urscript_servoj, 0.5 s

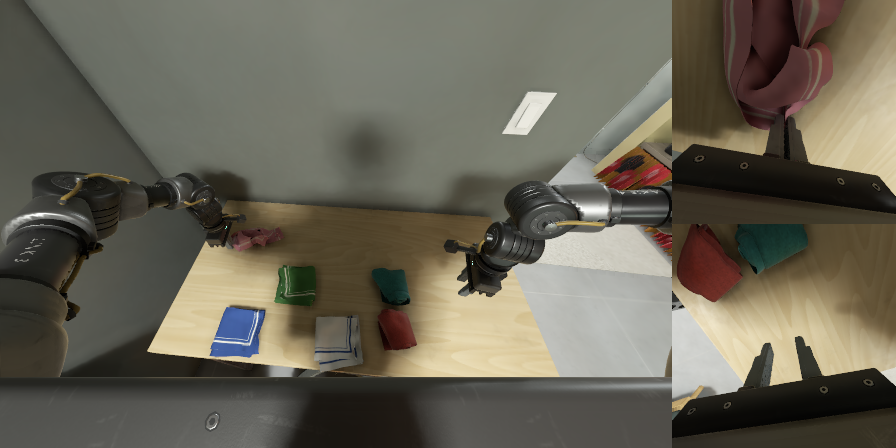R joints 93 55 -117 132 -70 -15 89, 363 -340 932, 0 0 -100, 97 -26 0, 31. L joints 77 34 -120 61 -52 7 34, 579 396 793, 1 0 -100, -100 -2 -1, 3. Torso joints 815. Base. Head 0 52. Camera 125 0 1504, 61 0 -79, 0 -100 0
servoj([1.6256, 0.9526, -2.0410, 2.3008, -1.2224, -0.2568, 1.5562]) # right
rq_move(182) # right
servoj([1.3516, 0.5855, -2.0880, 1.0654, -0.9103, 0.1147, 0.5950]) # left
rq_move(247) # left
set_torso([0.815])
set_base([0.000, 0.000, 0.0000])
set_head([-0.0003, 0.9092])

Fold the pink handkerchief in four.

servoj([1.6260, 0.9514, -2.0408, 2.2996, -1.2226, -0.2555, 1.5564]) # right
servoj([1.3470, 0.5787, -2.0881, 1.0379, -0.9062, 0.1358, 0.5810]) # left
rq_move(255) # left
set_base([0.000, 0.000, -0.0004])
